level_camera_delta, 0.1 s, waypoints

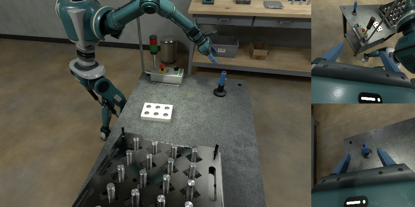R 317 577 979, 66 73 -19, -29 1 -96, 80. L -214 339 1540, 42 61 -67, -79 -12 -60, 110. Base. Camera 827, -3 68 73, 100 5 0

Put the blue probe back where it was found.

R487485503499502501500 L500500500500500500500 B500500500
